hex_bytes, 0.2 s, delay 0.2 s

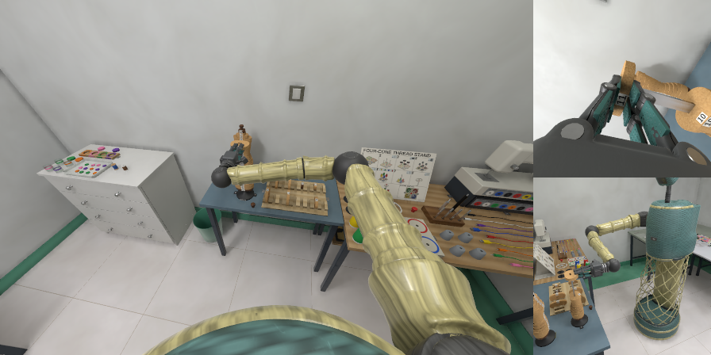R -142 466 782, 17 0 99, 0 100 0, 15. Base. Head -10 40. Camera 825, 0 64 77, 100 0 0

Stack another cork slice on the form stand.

806845801800800800FFF800800800800800
